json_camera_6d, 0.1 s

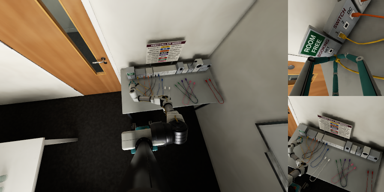R -158 -197 1315, -15 -58 80, 9 80 60, 7, tips 0 -5 197, 11 4 199, -12 4 199. Base. Camera 1203, 0 -36 -93
{"arm": {"position": [-0.158, -0.197, 1.315], "rotation": [0.985, -0.158, 0.064, 0.089, 0.797, 0.597], "gripper": 0.007, "thumb": [0.000, -0.005, 0.197], "index": [0.011, 0.004, 0.199], "middle": [-0.012, 0.004, 0.199]}, "base": [0.000, 0.000, 0.000]}

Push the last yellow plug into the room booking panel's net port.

{"arm": {"position": [-0.162, -0.207, 1.320], "rotation": [0.992, -0.118, 0.041, 0.070, 0.799, 0.598], "gripper": 0.006, "thumb": [0.000, 0.006, 0.193], "index": [-0.011, -0.006, 0.190], "middle": [0.009, -0.006, 0.190]}, "base": [0.000, 0.000, 0.000]}
